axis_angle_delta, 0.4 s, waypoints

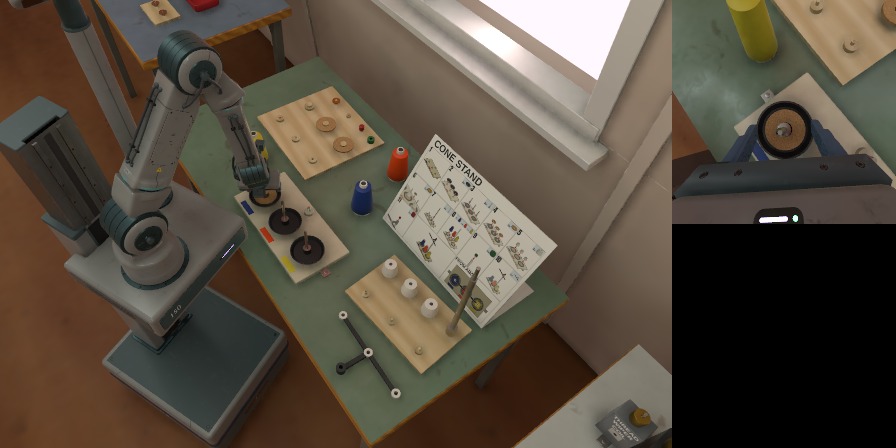R 106 373 69, -25 38 -89, 84 54 0, 76. Base. Camera 787 -326 1236, -30 49 -82, 85 52 0

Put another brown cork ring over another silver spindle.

position: -0.1 3.4 7.2; rotation: -0.98 0.22 0.03 0.6
base: 0.0 0.0 0.0
